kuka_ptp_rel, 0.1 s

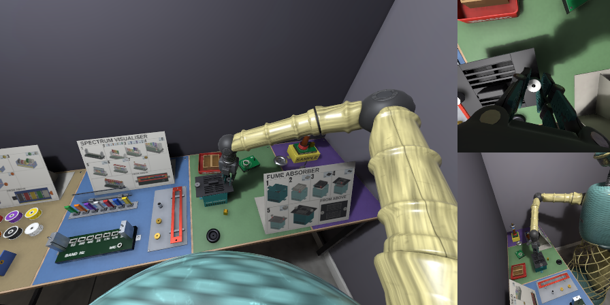R joints 97 19 60 105 -91 -62 -82, 643 59 131, 0 0 -100, -22 -98 0, 22. Torso joints 832. Base. Head 6 46. Camera 131 8 850, 69 7 -72, 10 -99 0

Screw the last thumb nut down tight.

PTP_REL {A1 -0.12, A2 0.09, A3 0.12, A4 0.04, A5 -0.15, A6 -0.06, A7 11.24}
GRIP(0.0)
